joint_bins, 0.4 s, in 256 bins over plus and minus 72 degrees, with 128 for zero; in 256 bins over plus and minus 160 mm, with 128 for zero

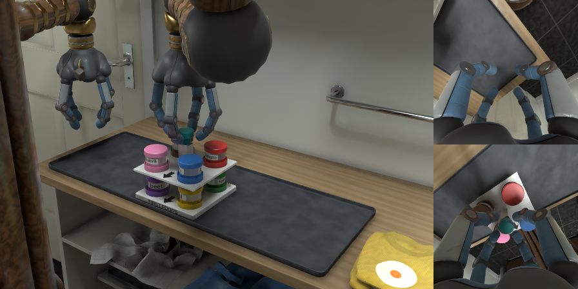R joints 16 11 -58 90 10 -96 -147, 511 34 164, 0 0 -100, -99 -16 0, 48, tips 0 -33 179, 34 0 179, 0 34 179, -33 0 179. L joints 5 2 8 90 0 -92 -18, 540 347 123, 0 0 -100, -100 9 0, 62, tips 0 41 179, 41 0 178, 0 -40 179, -40 0 178. Torso joints 762. Base. Camera -342 -539 571, 80 46 -39, 50 -86 1

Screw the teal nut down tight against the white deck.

131 129 124 128 129 128 102 22 128 132 128 125 128 128 128 125 128 131 128 127 128 128 128 128 128 128 128 81 128 128 128 128 128 128 128 128 128 128 128 128 128 128 128 128
